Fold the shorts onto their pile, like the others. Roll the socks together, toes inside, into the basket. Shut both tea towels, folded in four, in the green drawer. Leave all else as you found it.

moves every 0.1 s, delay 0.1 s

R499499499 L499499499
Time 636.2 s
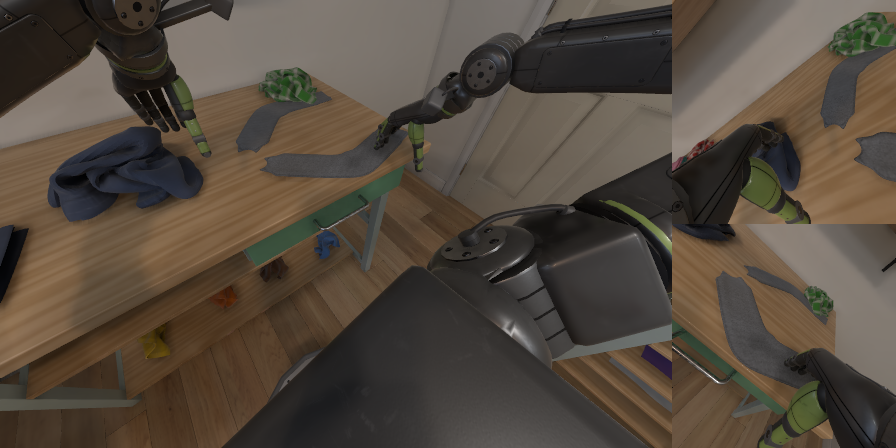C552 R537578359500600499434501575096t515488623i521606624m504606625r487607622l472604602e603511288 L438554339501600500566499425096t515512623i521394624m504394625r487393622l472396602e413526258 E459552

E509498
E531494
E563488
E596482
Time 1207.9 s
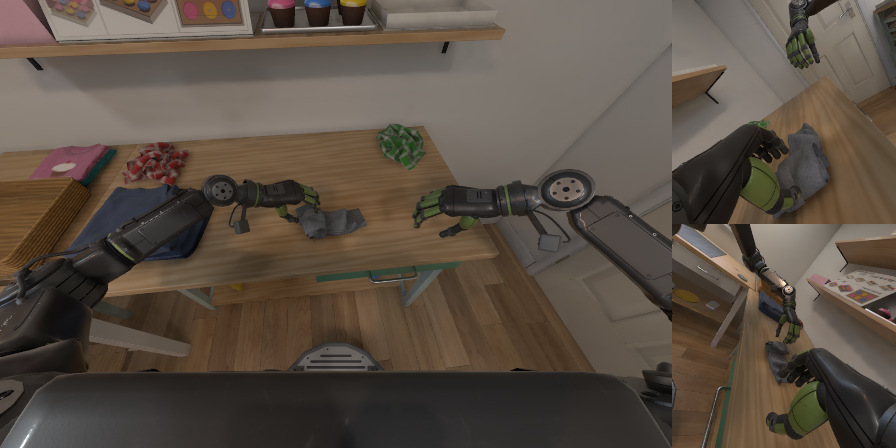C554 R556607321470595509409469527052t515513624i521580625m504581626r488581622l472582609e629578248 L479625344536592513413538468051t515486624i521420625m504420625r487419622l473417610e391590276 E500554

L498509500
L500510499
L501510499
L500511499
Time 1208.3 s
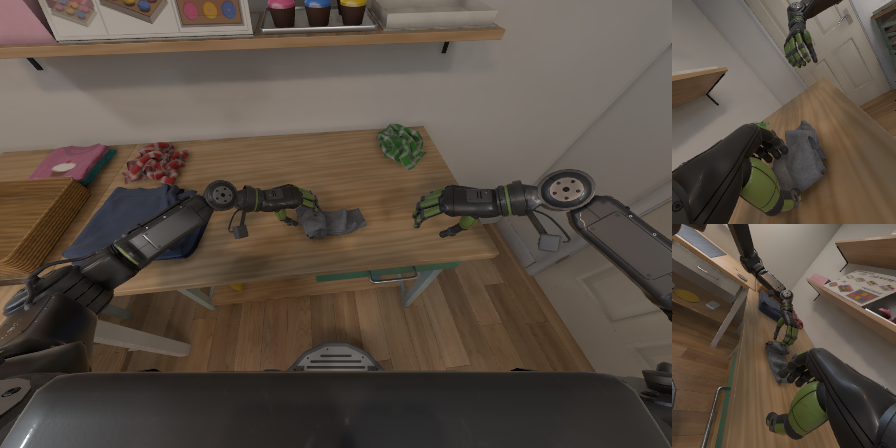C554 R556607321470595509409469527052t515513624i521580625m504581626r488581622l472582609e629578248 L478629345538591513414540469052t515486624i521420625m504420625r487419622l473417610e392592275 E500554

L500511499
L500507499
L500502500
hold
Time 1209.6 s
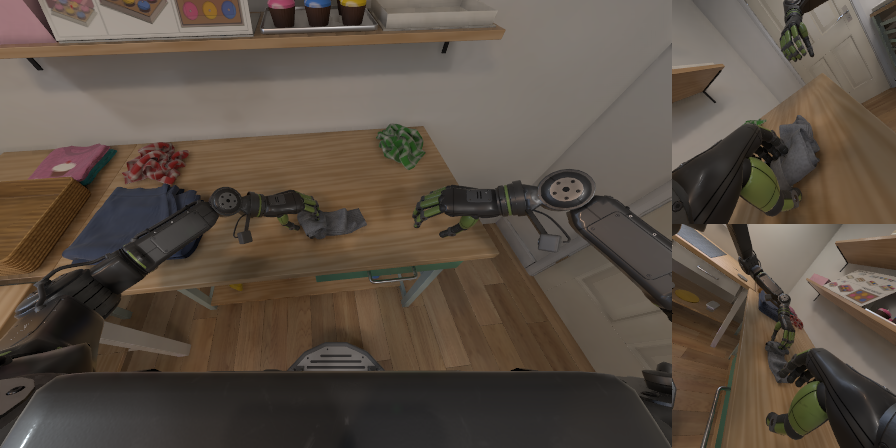C554 R556608321470595509409469527052t515513624i521580625m504581626r488581622l472582609e629578248 L479634345538592513414540469051t515486624i521420625m504420625r487419622l473417610e393594275 E500554

L501500500i500505500r500505500
L502500500t500496500i500505500m500505500r500505500l500503500
L503499500t500496500i500505500m500505500r500505500l500503500
L502500500i500505500m500505500r500505500
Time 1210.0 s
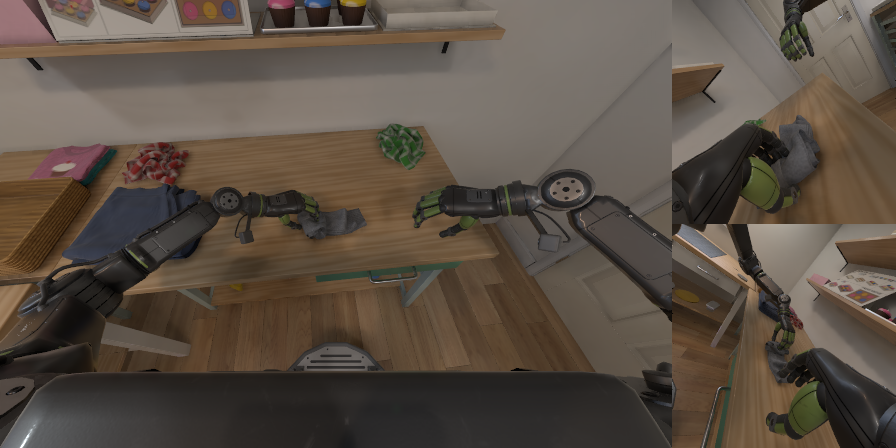C554 R556607321470595509409469527052t515513624i521580625m504581626r488581622l472582609e629578248 L480634345538592513414540469039t515480624i521427626m504427625r487426622l473421610e394595275 E500554

L502501500t500497500i500505500m500505500r500505500l499503500
L502501500t499497500i500506500m500505500r500505500l499503500
L502500500t499496500i500506500m500505500r500505500l500503500
L502500500t500496500i500506500m500505500r500505500l500504500
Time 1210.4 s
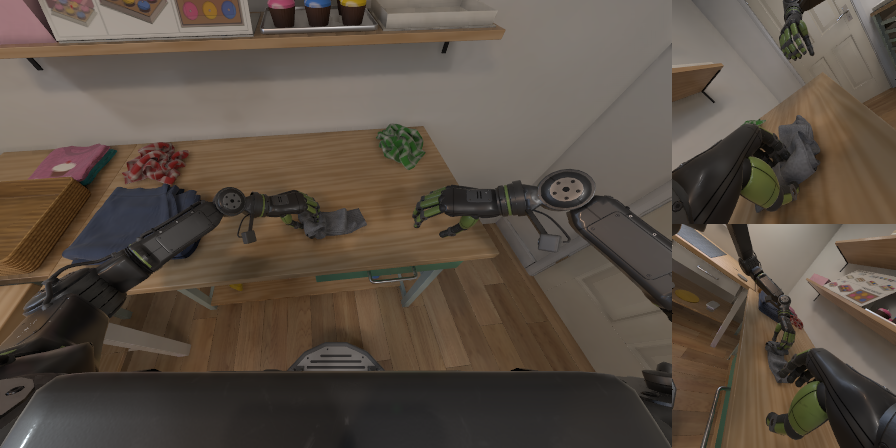C554 R556607321470595509409469527052t515513624i521580625m504581626r488581622l472582609e629578248 L481635346538592513414540469031t515478624i521432626m504432625r487431622l472425610e394595276 E500554

L503500500t500496500i500506500m500505500r500505500l500504500
L502501500t500496500i500507500m500505500r500505500l500504500
L502501499t500495500i500507500m500505500r500505500l500505500
L502501499t500495500i500508499m500506500r500506500l500505500
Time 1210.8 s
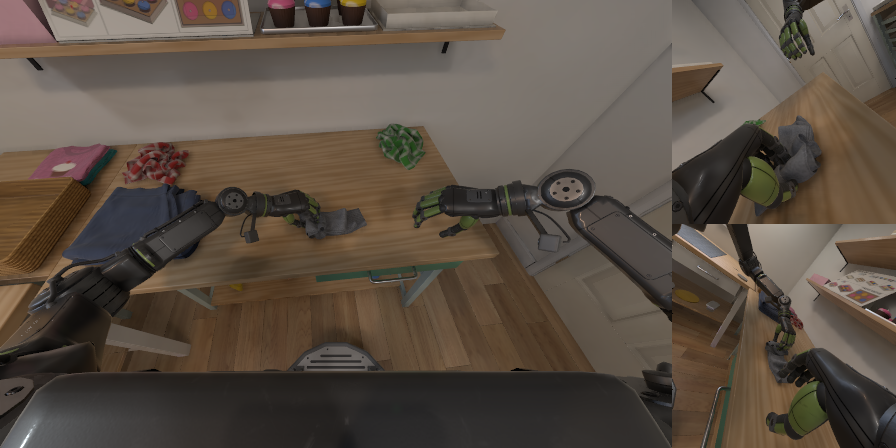C554 R556608321470595509409469527052t515513624i521580625m504581626r488581622l472582609e629578248 L482635346538592513414540469022t515474625i521438626m504437626r487438622l472430610e395595277 E500554

L502501500t500494500i500509499m500506500r500506500l500505500
L502501500t501493500i500509499m500506500r500506500l500506500
L502501499t501497499i500509499m500507499r500506500l500506500
L502502499i499503499m500507499r500506499l500506500
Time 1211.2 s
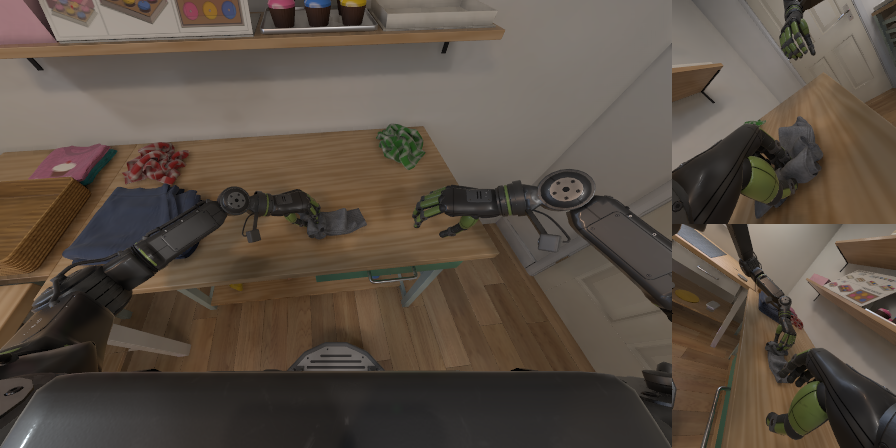C554 R556607321470595509409469527052t515513624i521580625m504581626r488581622l472582609e629578248 L483635347538591514414540469014t514473625i522444627m504443626r487445622l472438610e396596277 E500554

L503502500m500508499r500507499l500506500
Lm501507499r500506500l500506500
L501501499t501486497i500510497m501504497l500510499
Lt502473492i499516494m501506495
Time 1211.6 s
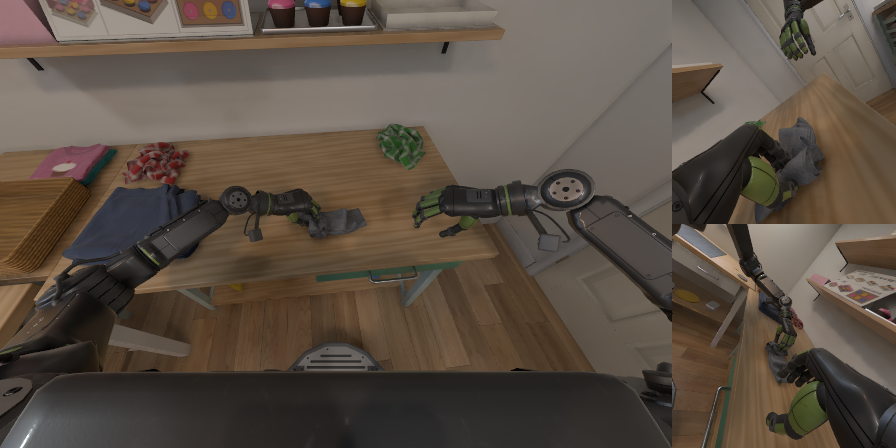C554 R556608321470595509409469527052t515513624i521580625m504581626r488581622l472582609e629578248 L484635347538591514414540469014t515475625i521445626m504447627r487451622l472445610e397596278 E500554

Lt504463486i498522491m501509494
L499501498t504463485i498521490r501502499
Li498522490m500510496r502506497
L500501498t504464485i498523490
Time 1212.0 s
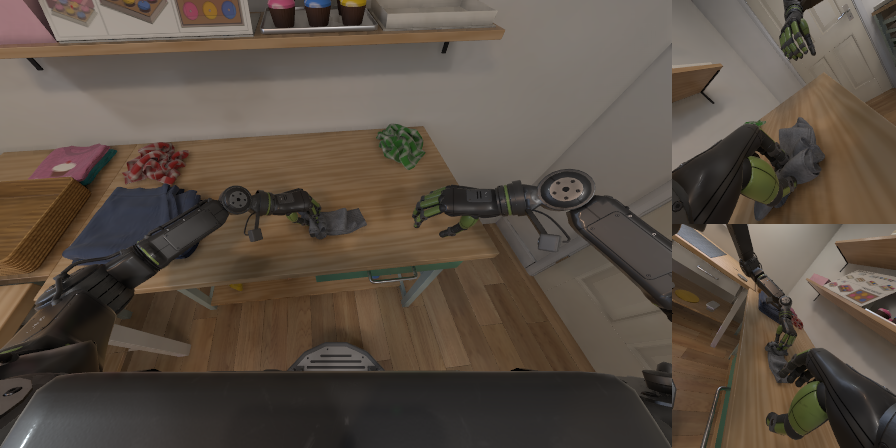C554 R556607321470595509409469527052t515513624i521580625m504581626r488581622l472582609e629578248 L484634347538592514414540469008t515470624i521447626m505447625r487450623l472451609e397596278 E500554

Lm501511495
Lt505463484i498524489m502512495
Lt505462484
hold
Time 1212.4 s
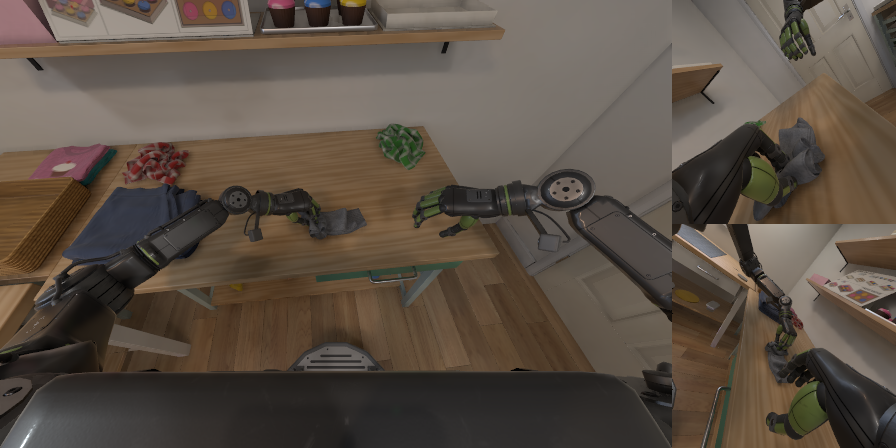C554 R556608321470595509409469527052t515513624i521580625m504581626r488581622l472582609e629578248 L484634347538591514414540469007t515471625i521448626m506449626r487452622l472451609e397596278 E500554

L500499499
L501497499499501503500t504461483
L503496499497502508500
L505494499496502511500
L505492500496501512500m499511494
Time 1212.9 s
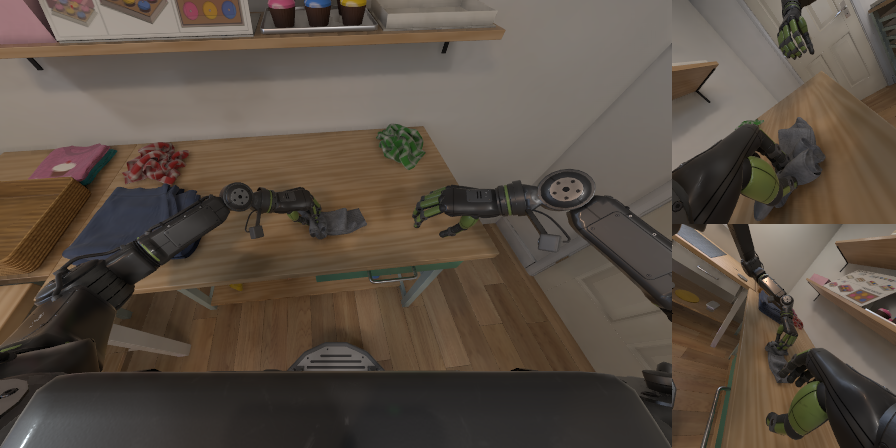C554 R556607321470595509409469527052t515513624i521580625m504581626r488581622l472582609e629578248 L485634347533594511411535470007t515471625i521449626m506449626r487452622l472451609e397594281 E500554

L504491500496501512500
L504490500496502512500
L505490500496502512500m502511494
L505491500496501512500
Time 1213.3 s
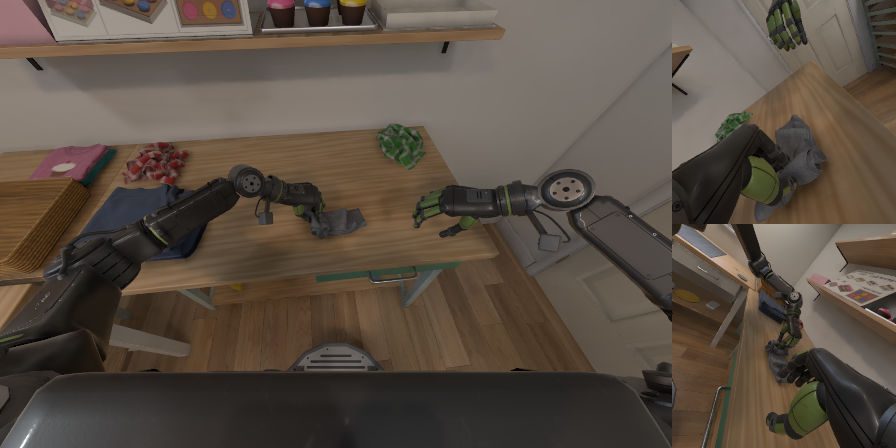C554 R556608321470595509409469527052t515513624i521580625m504581626r488581622l472582609e629578248 L486631347516599505406517470007t515471625i521449626m503450626r488453622l472451609e400588288 E500554

L505492500497501513500t504460483
L508494501497502513500
L510495501497503513500
L510495501497503513500
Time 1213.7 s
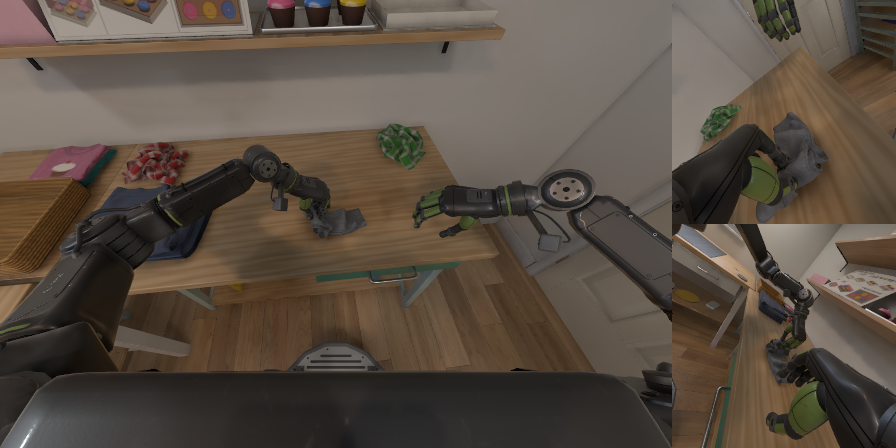C554 R556607321470595509409469527052t515513624i521580625m504581626r488581622l472582609e629578248 L488628347497600499404497472007t516472625i521449626m508450625r488453622l472451609e407582296 E500554

L510495501497503513500
L510496500496503513500
L510496500497503513500
L510496500497503512500
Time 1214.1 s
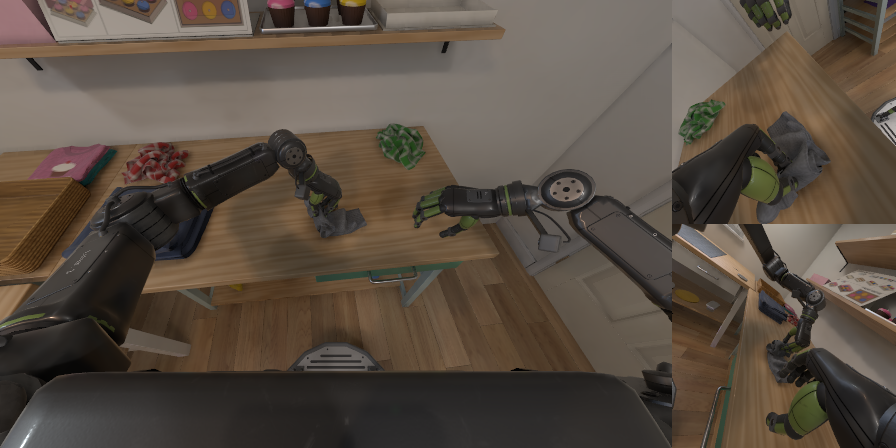C554 R556608321470595509409469527052t515513624i521580625m504581626r488581622l472582609e628578248 L492626348478597494405477477007t516472625i521450626m508450625r488454622l472451609e418577304 E500554

L509499500497502512500
L509502500498502511500m497510495
L509503500499502510500
L508504500499502509500
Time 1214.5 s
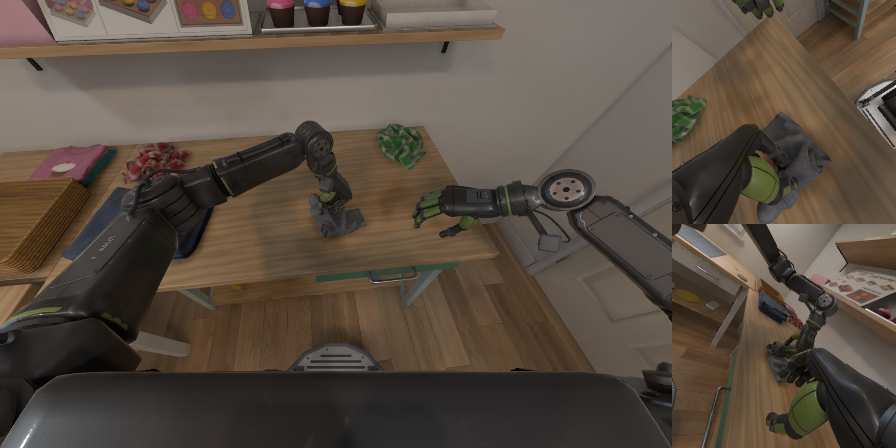C554 R556608321470595509409469527052t515513624i521580625m504581626r488581622l472582609e628578248 L496626348460591492410460482007t516472625i521450626m508450625r488454621l472451609e430573309 E500554

L508504500499502509500
L508504500499503509500
L508504500498503510500
L508504500498502510500
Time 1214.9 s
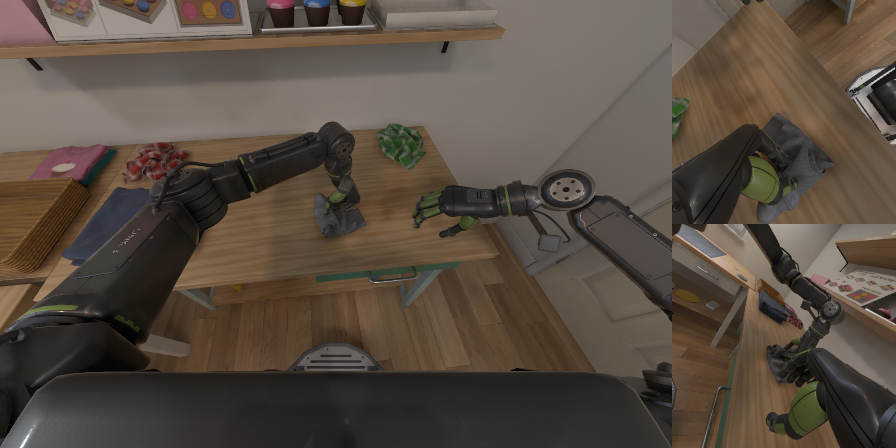C554 R556607321470595509409469527052t515513624i521580625m504581626r488581622l472582609e628578248 L499628348448585492416447486007t516472625i521450626m507450625r488454621l472451609e441571311 E500554

L509504500499502509500
L508504500499502509500
L505503499499502507500
L501500499500501503500
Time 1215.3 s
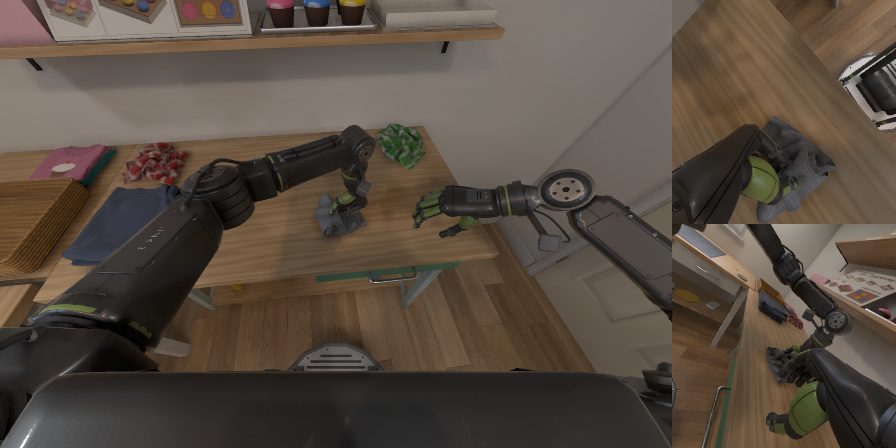C554 R555608321470595509409469527052t515513624i521580625m504581626r488581622l472582609e628578248 L502630349436576491424435490007t516472625i521450626m507450625r488454621l472451609e454570311 E500554

L499499499
hold
hold
L501500499500499501500
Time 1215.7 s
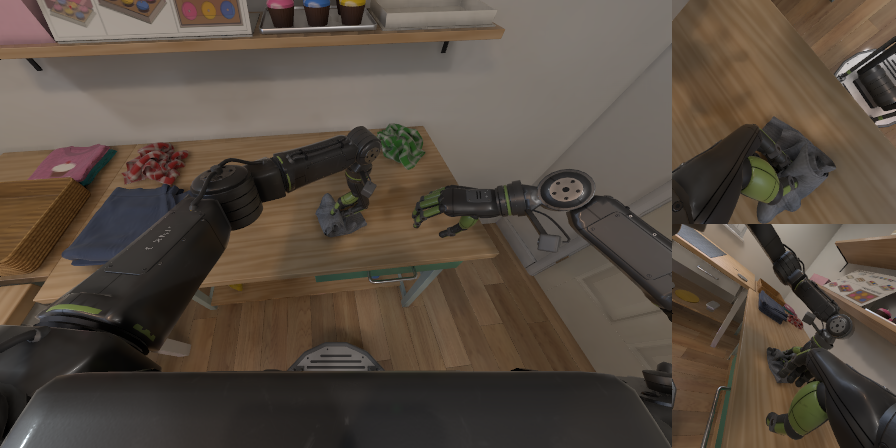C554 R555607321470595509409469527052t515513624i521580625m504581626r488581622l472582609e628578248 L503630349434575492426433491006t516472625i521450626m507451625r488454621l472451609e456570311 E500554

L503500499500499502500
L505500499500499502500
L505499500500498502500
L504499500500498502500
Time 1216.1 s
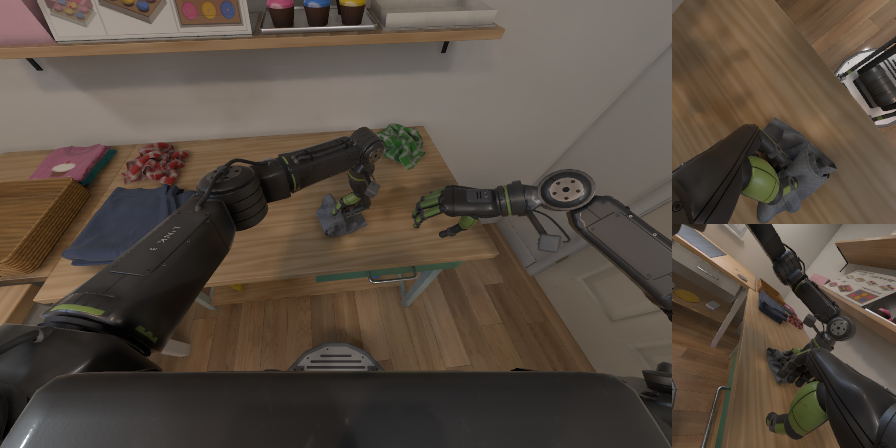C554 R555608321470595509409469527052t515513624i521580625m504581626r488581622l472582609e628578248 L505631349432573490428432490006t516472625i521450626m507451625r488454621l472451609e461569310 E500554

L504499500500499502500
L503500500500499502500
L501499499
hold
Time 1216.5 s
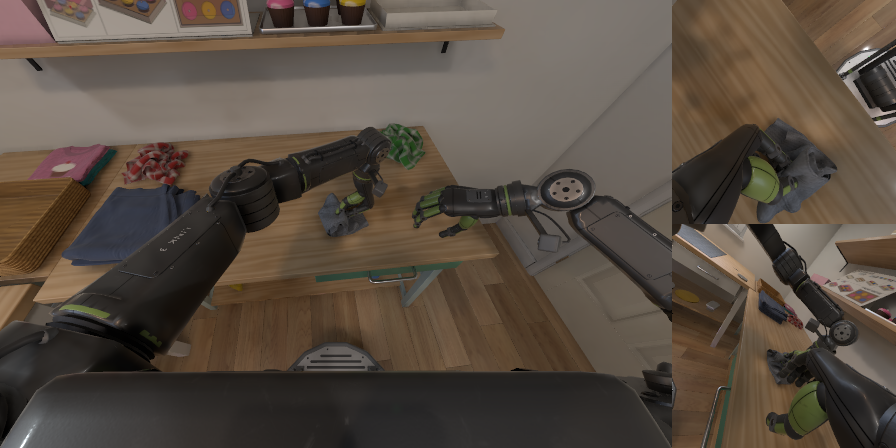C554 R555608321470595509409469527052t515513624i521580625m504581626r488581622l472582609e628578248 L507631350431571489430430488006t516472625i521450626m507451625r488454621l472451609e464569309 E500554

hold
hold
hold
L499499499501500495500t503462484i498520490r500502499l500499501
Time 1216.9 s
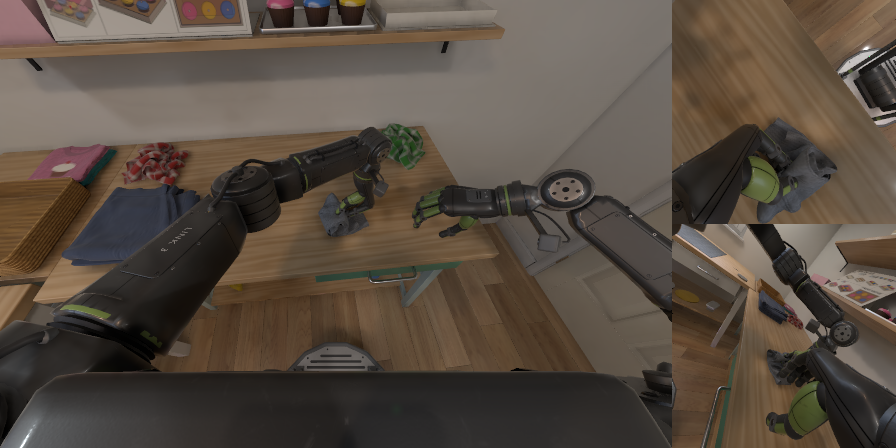C554 R555607321470595509409469527052t515513624i521580625m504581626r488581622l472582609e628578248 L506631350430571489430430488006t516472625i521450626m507451625r488454621l472451609e465569309 E500554

L500499499501500490500t502475491i499505497m497500498r499493500l498492502
L499498499502499488500t500496498i500487500m498484501r498476503l498480502e476502504
L499497498502499488500t499510499i500477499m498477500r500477501l500478500
L499497499502499488500t499515500i500480499r501484499l502480498
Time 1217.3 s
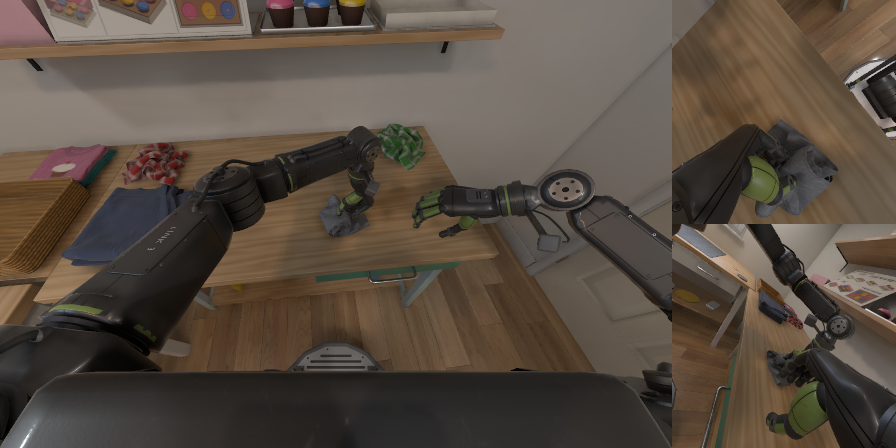C554 R555608321470595509409469527052t515513624i521580625m504581626r488581622l472582609e628578248 L507631350441580490421440486014t515469624i521440626m505440626r486438623l470437611e457570310 E500554

L500499498502500488500t500514500i500486499m499487499r501492498l502489498
L500498499502500488500t500504500i500496500m500495500r500494499
L500498499502499488500r500496500
L499499499502499488500t500498500
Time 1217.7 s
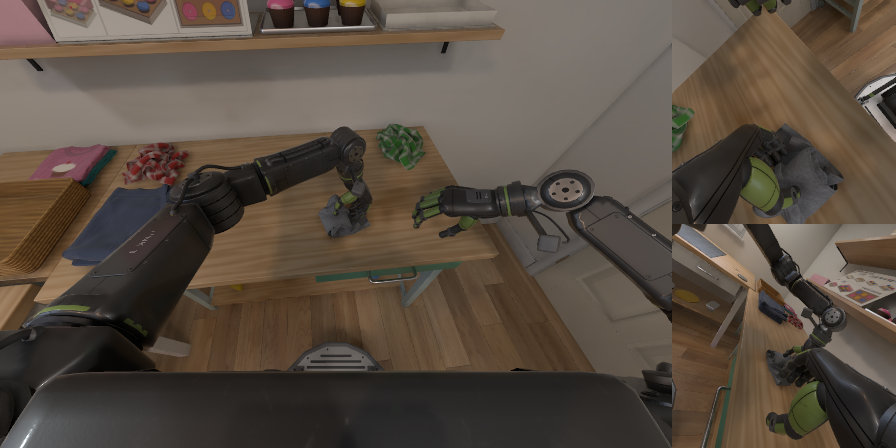C554 R555608321470595509409469527052t515513624i521580625m504581626r488581622l472582609e628578248 L508631350457590492412456485044t515483624i521424625m504424625r487426621l472423609e446573310 E500554

L499499499502499488500i500501500
L499499499503499488500
L500499499503500488500
L499499499502500488500
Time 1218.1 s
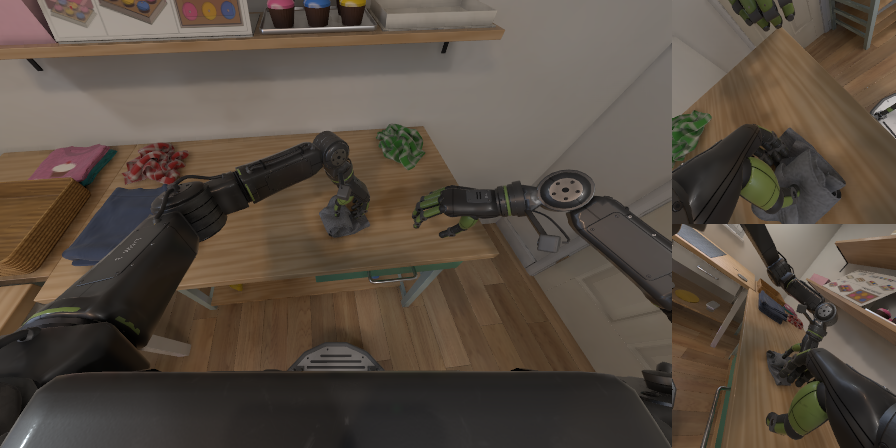C554 R556608321470595509409469527052t515513624i521580625m504581626r488581622l472582609e628578248 L509631350475597496405475482042t515482624i521425625m504424625r487425622l473422609e435578308 E500554

L499499499502499489500
L499499499501499493500
L500499499500500497500
hold
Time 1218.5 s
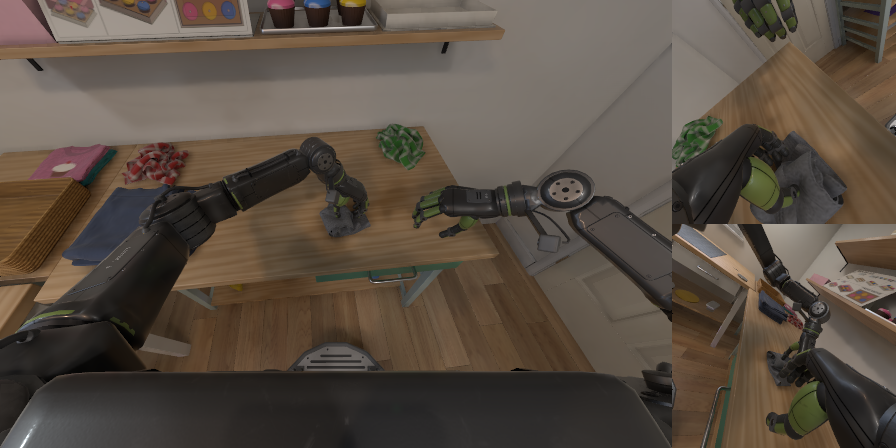C554 R556608321470595509409469527052t515513624i521580625m504581626r488581622l472582609e628578248 L510631350486599497403486481042t515482624i521425625m504424625r487425622l473422609e431581306 E500554

L499499499
Lt500507500i500494500m500494500r500493500l500493500
L498494498501499497500t500512500i500490500m500490500r500489500l500490500
L498489498501499495500t500513500e490497499
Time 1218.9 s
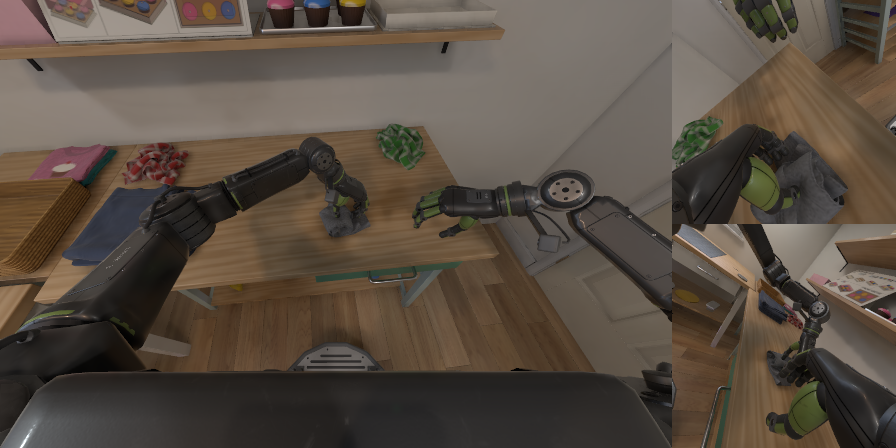C554 R556608321470595509409469527052t515513624i521580625m504581626r488581622l472582609e628578248 L510631350488599497403488480054t515488624i521419625m504419626r487418622l472416609e430581306 E500554

L498486499501499494500t500506500l500496500
L498486499502498494500t501500500
L499486499502498494500t500498500
L497488498501499494500
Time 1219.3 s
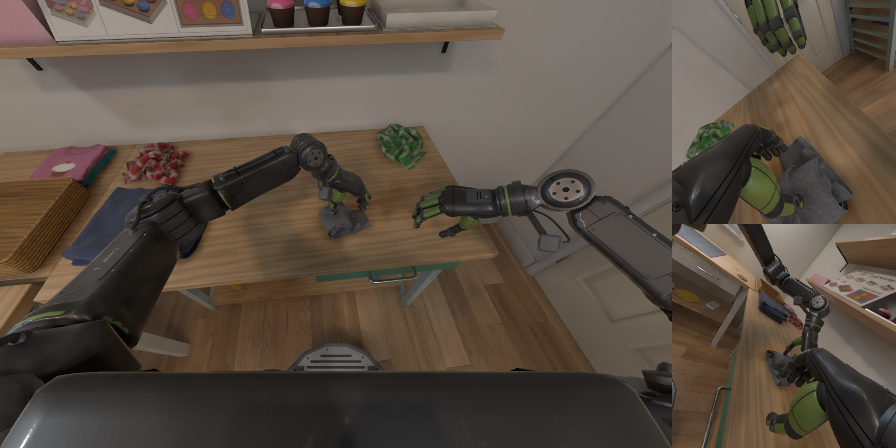C554 R556608321470595509409469527052t515513624i521580625m504581626r488581622l472582609e628578248 L510626350496600499403496478063t515493624i521415625m504415625r487414622l472412609e426581305 E500554

L493489497502499492500t500499500
L489492496502498490500
L486494496502498490500
L486494496503498490500
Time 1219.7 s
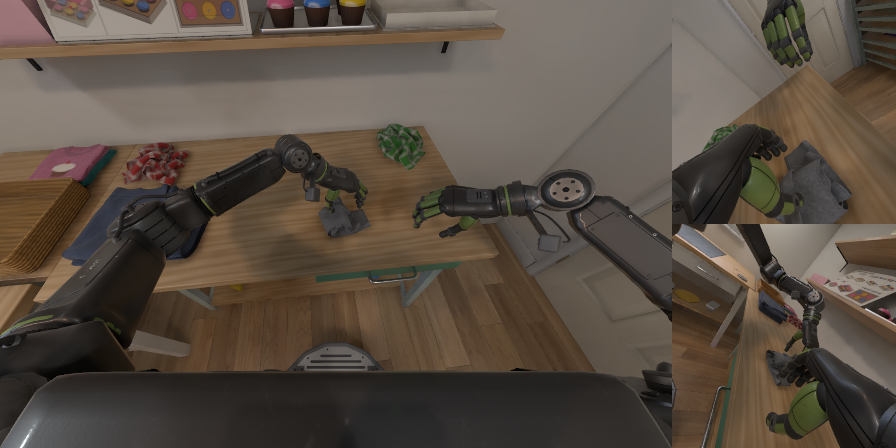C554 R556608321470595509409469527052t515513624i521580625m504581626r488581622l472582609e628578248 L507622349508600502403508476062t515492624i521415625m504414625r487414622l472412609e419583302 E500554

L487493496503498490500
L487494496502499490500
L487494496503499490500
L488494496503498490500
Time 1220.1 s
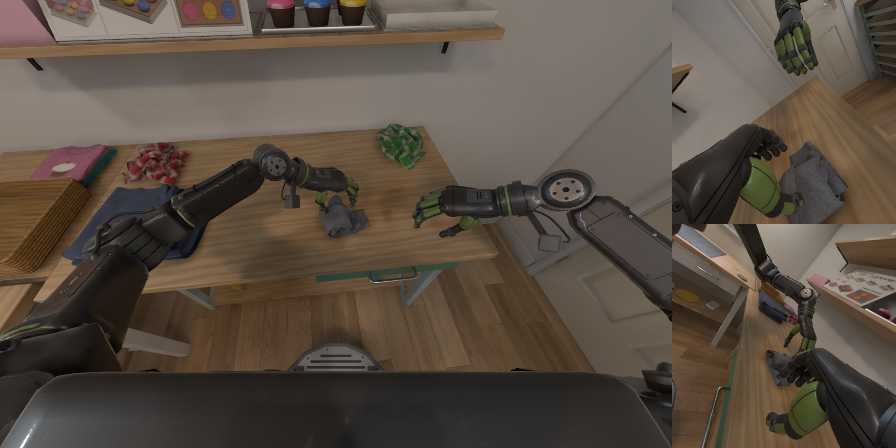C554 R556608321470595509409469527052t515513624i521580625m504581626r488581622l472582609e628578248 L502619348524597507407526474062t515492624i521415625m504414625r487414622l472412609e409587294 E500554

L492496497
L496498498500500498500
hold
hold
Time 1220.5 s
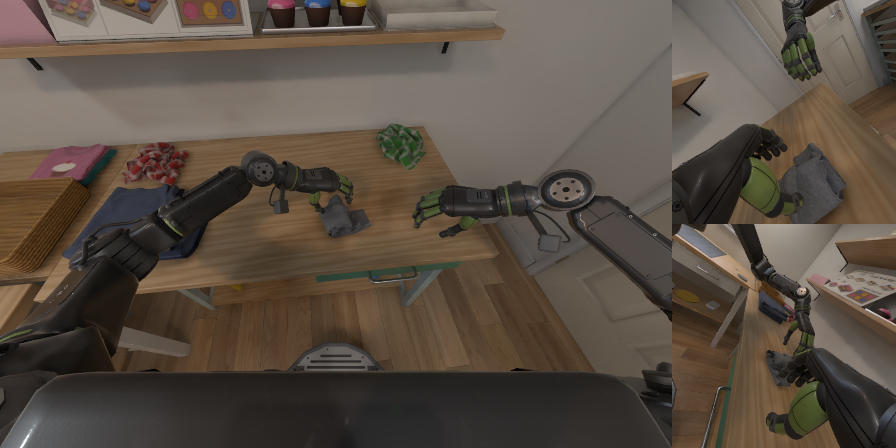C554 R556608321470595509409469527052t515513624i521580625m504581626r488581622l472582609e629578248 L500618348530595509409531474062t515492624i521415625m504414625r487414622l472412609e406589292 E500554

L497503498500500499500t500498500i500501500r500503500l500503500
L495507497501499497500t500493500i500504500m500502500
L493509496501499496500t500499500i500501500m500501500
L493509496501500497500t500492500i500504500m500503500
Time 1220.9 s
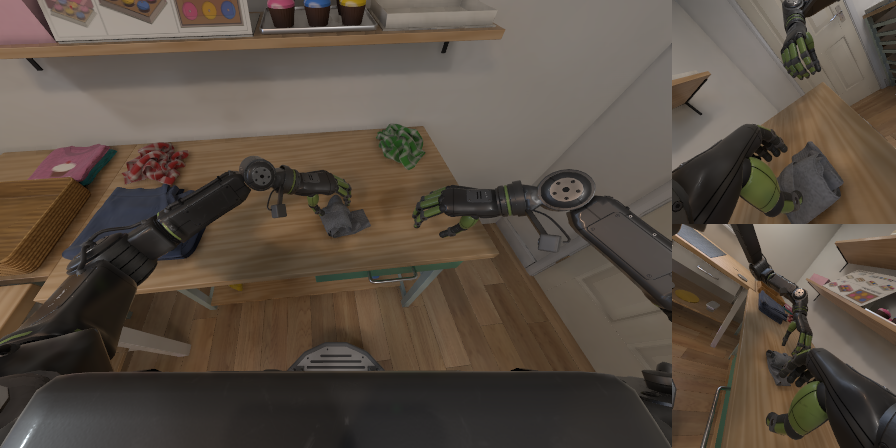C554 R556608321470595509409469527052t515513624i521580625m504581626r488581622l472582609e628578248 L499620347532594510410533473057t515488624i521417625m504415625r487416622l472415609e405590290 E500554

L494509496501500497500t500501500i500499500m500501500
L494509496501499497500i500499500m500501500
L494508496501499496500i500499500
L494508497501499497500
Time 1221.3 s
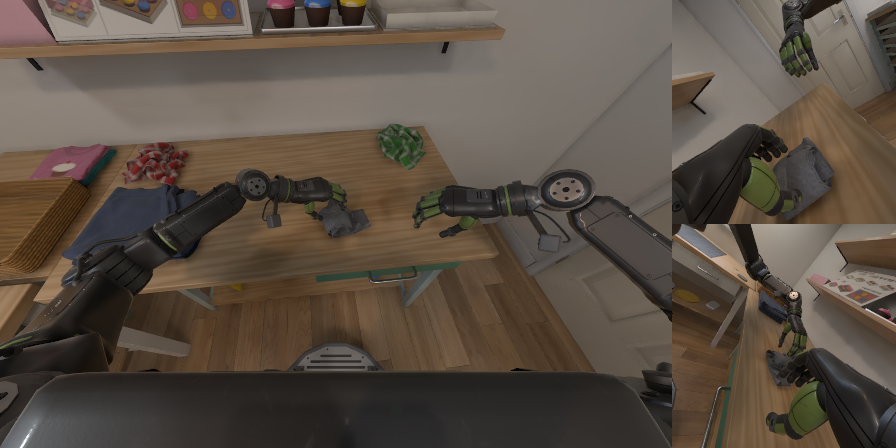C554 R556608321470595509409469527052t515513624i521580625m504581626r488581622l472582609e629578248 L497624346536593511412538473056t515488624i521417625m504417626r487417622l472415609e403593286 E500554

L496509498501500498500
L499511499
L501511499
L501511499
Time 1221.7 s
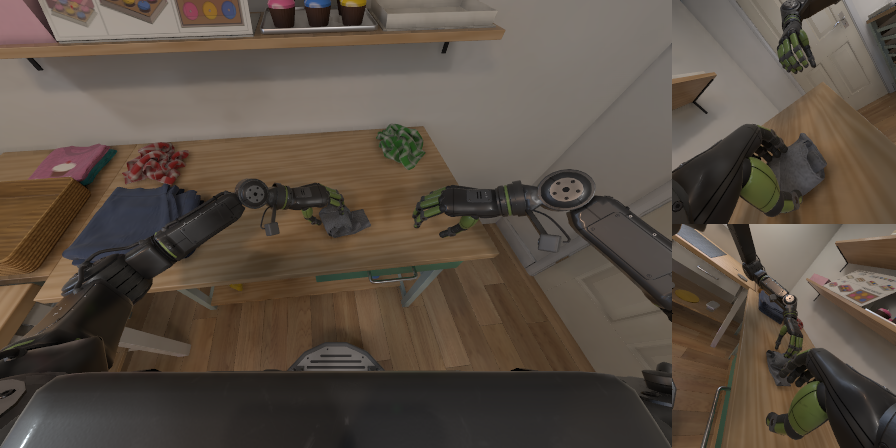C554 R556608321470595509409469527052t515513624i521580625m504581626r488581622l472582609e629578248 L496629346539591512413541473057t515489624i521417625m504417626r487417622l472415609e402596283 E500554

L500510499
L500510499
L499506499
hold
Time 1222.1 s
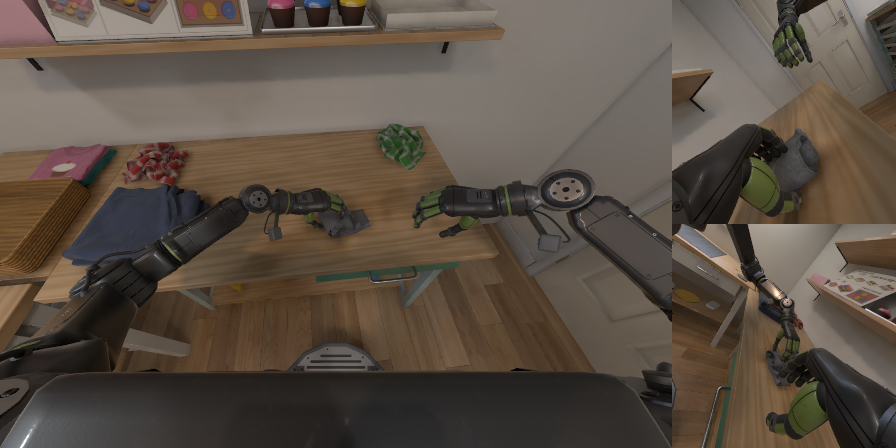C554 R556608321470595509409469527052t515513624i521580625m504581626r488581622l472582609e629578248 L496634346539591512413540473057t515489624i521417625m504417626r487417622l472415609e404598282 E500554

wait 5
L499498499
Lm499501499
hold
hold
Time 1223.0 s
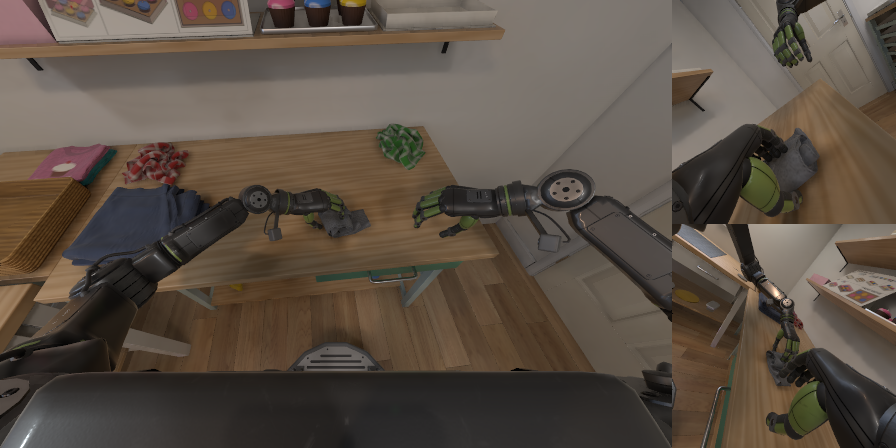C554 R556608321470595509409469527052t515513624i521580625m504581626r488581622l472582609e629578248 L496634345539591512413540473056t515489624i521417625m503418625r487417622l472415609e404598282 E500554

hold
L499500500m501499501
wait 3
Lm500501500
hold
hold
Lt500495500i500505500m500505500r500505500l500505500
L500500499
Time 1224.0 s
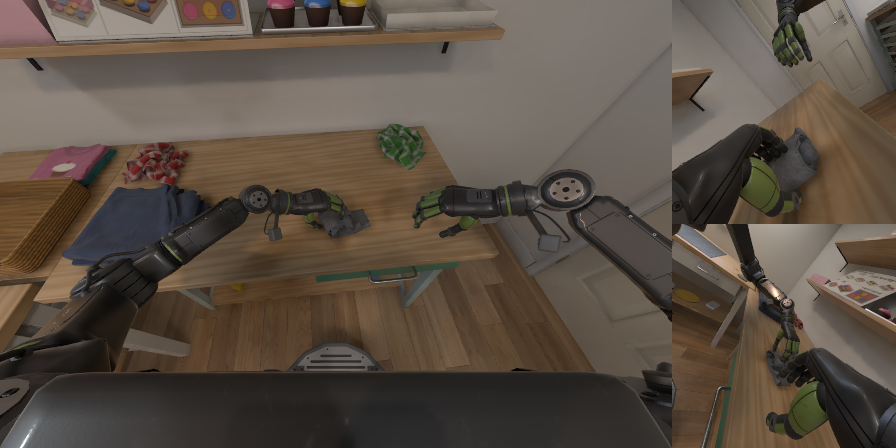C554 R556608321470595509409469527052t515513624i521580625m504581626r488581622l472582609e629578248 L496634346539591512413540473056t515489624i521417625m504417626r487417622l472415609e404598282 E500554

L501500499t500495500i500505500m500505500r500505500l500505500
L502500500t500496500i500505500m500505500r500505500l500505500
L502500500t500496500i500505500m500506500r500505500l500505500
L502501500t500496500i500505500m500506500r500505500l500505500
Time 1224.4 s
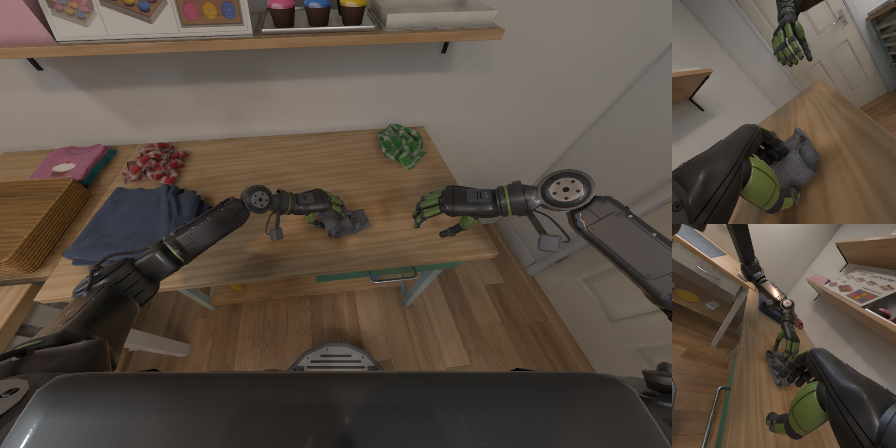C554 R556608321470595509409469527052t515513624i521580625m504581626r488581622l472582609e629578248 L497634346539591512413540473044t515483624i521424625m504424626r487424622l473423609e404599283 E500554

L502501500t500496500i500505500m500506500r500505500l500505500
L502500500t500496500i500505500m500506500r500505500l500505500
L501500500t500496500i500505500m500506500r500505500l500505500
L501501499t500496500i500505500m500506500r500505500l500505500
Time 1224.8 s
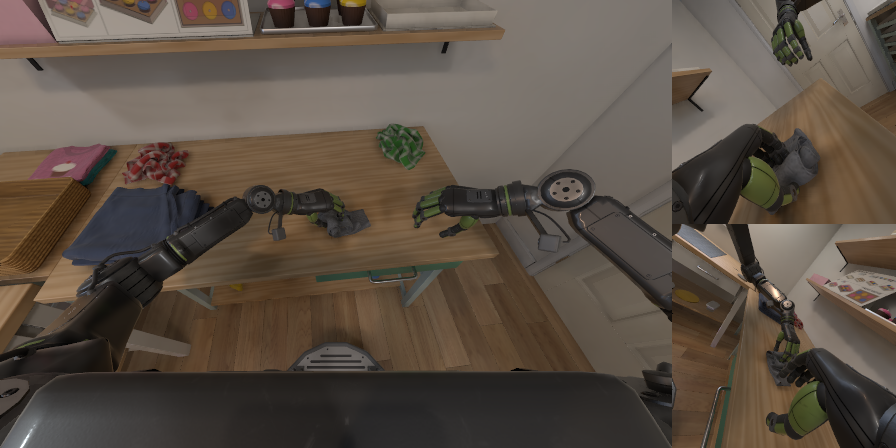C554 R556608321470595509409469527052t515513624i521580625m504581626r488581622l472582609e629578248 L498634346539591512413541473033t515478624i521430625m504431626r487430622l473429609e405599283 E500554

L502501499t500495500i500505500m500506500r500505500l500505500
Lt500495500i500506500m500506499r500505500l500505500
L501500500t500495500i500506500m500507499r500506500l500505500
L502501500t500495500i500506500r500506500l500505500
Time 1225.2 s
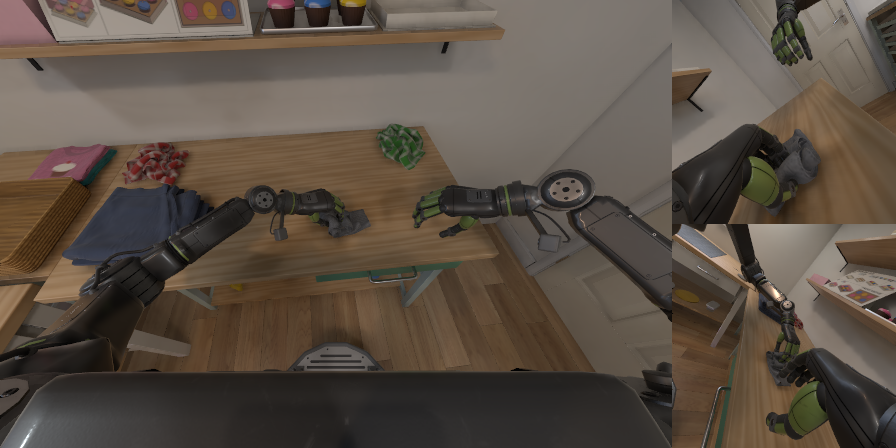C554 R556608321470595509409469527052t515513624i521580625m504581626r488581622l472582609e628578248 L499635346539591512413541473023t515474625i521435626m504436626r487436622l472435609e406599283 E500554

L502501500t500494500i500507500m500506500r500506500l500505500
L502501500t500494499i500508499m500506499r500506499l500505500
Lt500492499i500509499m500506499r500507499l500505500
Lt500497499i500509499m500507499r500506499l500505500
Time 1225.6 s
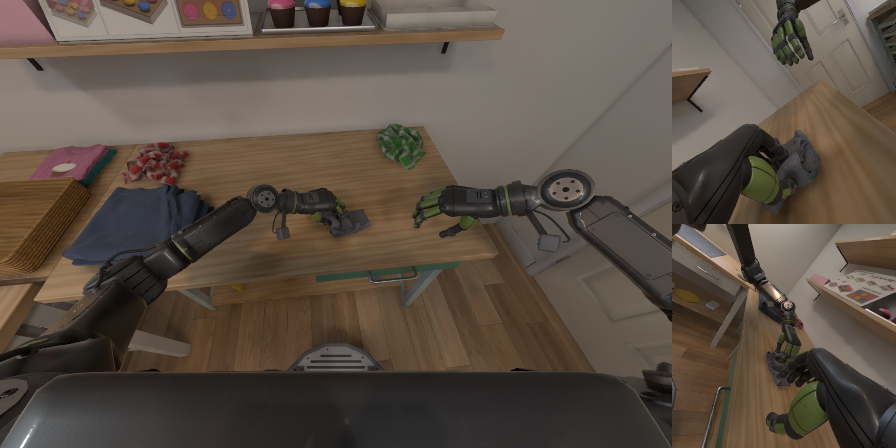C554 R556608321470595509409469527052t515513624i521580625m504581626r488581622l472582609e628578248 L500634347539591512413541473015t515472625i521441626m504441626r487443622l472442609e407599284 E500554

Lr501506500l500505500
L499501499t501494499i500505498m500502499r501506500l500505500
L499501499t502480495i499511496m500504498
Lt503467489i498517493m500507496r500504499
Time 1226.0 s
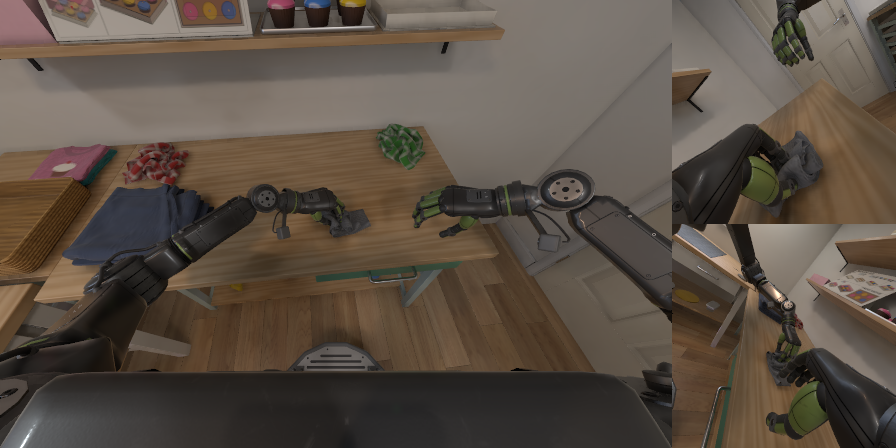C554 R556608321470595509409469527052t515513624i521580625m504581626r488581622l472582609e628578248 L500634347539591512413541473014t515473625i522445626m504444626r487448623l472448609e407599284 E500554

Lt504462483i498521490m501509495
Li498522490m501510495r501507497l500501500
L499501499t505465484i499523490
Ll500501500
Lt504464484i497524490m500510496r501507497l500501500
hold
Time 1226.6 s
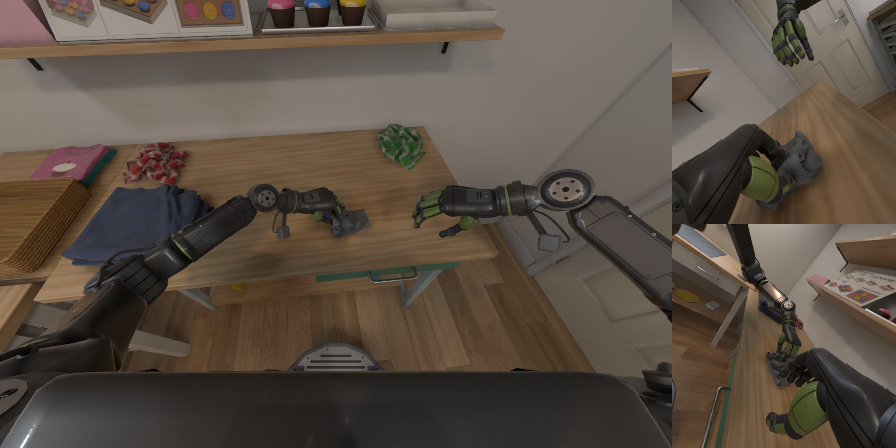C554 R556608321470595509409469527052t515513624i521580625m504581626r488581622l472582609e628578248 L500634347539591512413541473008t515468624i522444627m504446625r487450623l472450609e407599284 E500554

Li497524490m500510496
Lt504462483i497524489m501510495
Lm501510495
L500498499500500501500i497524489
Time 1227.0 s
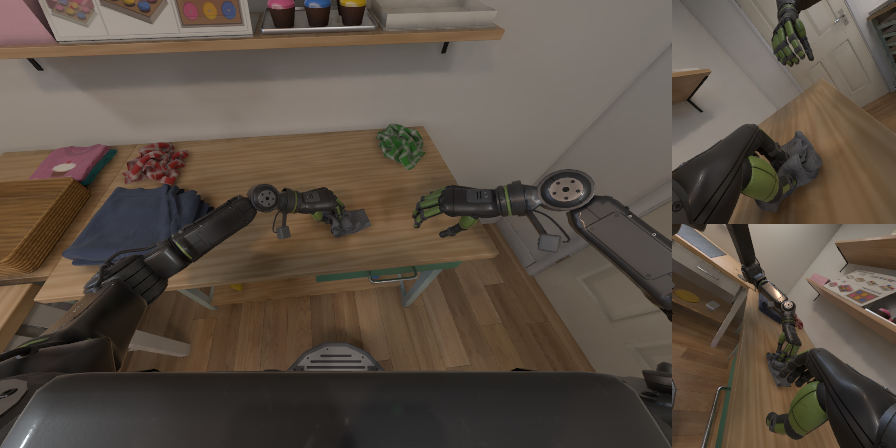C554 R556608321470595509409469527052t515513624i521580625m504581626r488581622l472582609e628578248 L501634347539591512413541473007t515468625i521445627m504447625r486451622l472451609e407599285 E500554

L501496499498500506500
L503495500496500510500
L505493500496501512500
L505491500496501512500m501510496r502505498
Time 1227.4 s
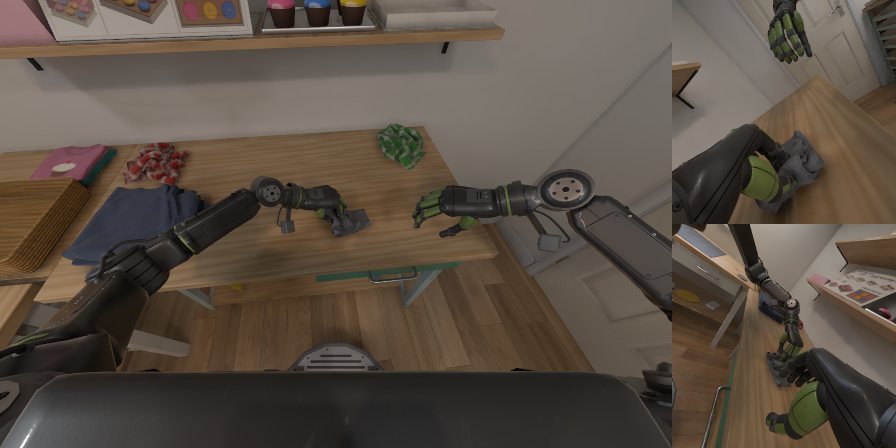C554 R556608321470595509409469527052t515513624i521580625m504581626r488581622l472582609e629578248 L501633347530595509409531472007t515469625i523446627m504447625r487452622l472451609e408596288 E500554

L504490500497501512500
L504490500497500513500i496524489
L504490500496500513500m500510495
L505491501496501512500t504461482
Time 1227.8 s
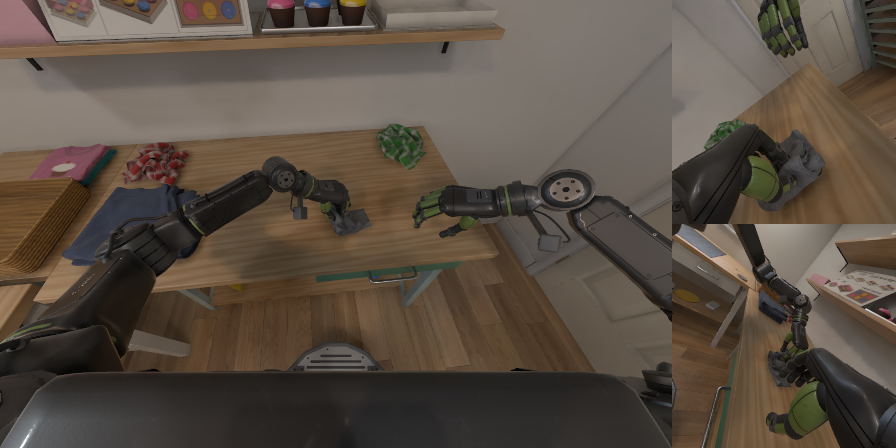C554 R556608321470595509409469527052t515513624i521580625m504581626r488581622l472582609e628578248 L503629347509600502404509472007t516469625i522446627m505448625r488453622l472451609e415588297 E500554

L507492501497501511500
L509494501497501512500
L510495501497501512500
L510495501497501512500
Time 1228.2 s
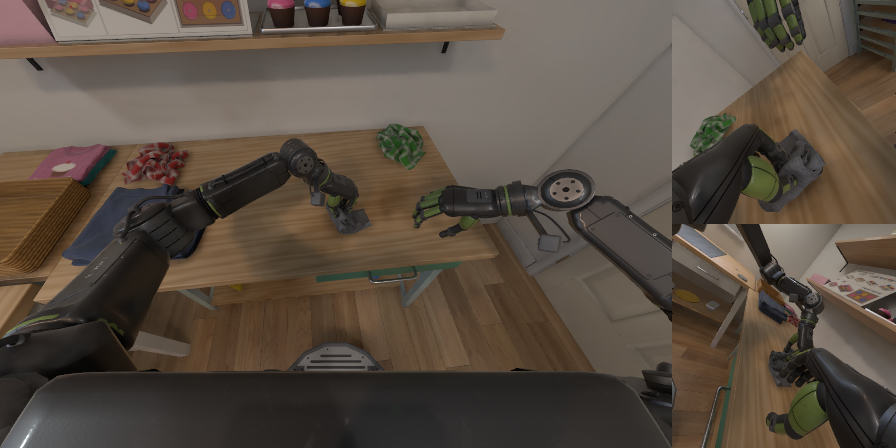C554 R556608321470595509409469527052t515513624i521580625m504581626r488581622l472582609e628578248 L506627348493600498404493474006t516469625i522446627m505448625r488453622l472451609e421583302 E500554

L510495501497500512500
L510495501497500511500
L510496501497501511500
L510497501497501511500
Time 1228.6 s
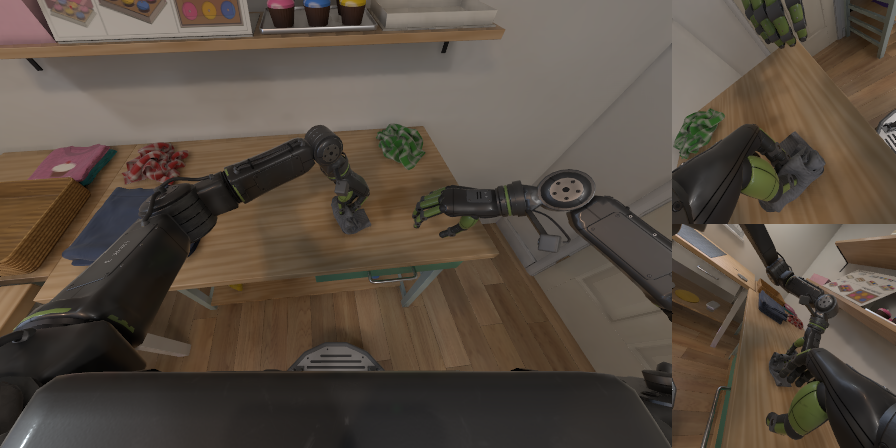C554 R556608321470595509409469527052t515513624i521580625m504581626r488581622l472582609e628578248 L510625349476597493406475475006t516468625i522446627m505449625r488453621l472451609e433578308 E500554

L509500501498501511500
L508503501498501509500
L508504501498500508500
L508505501498500509500
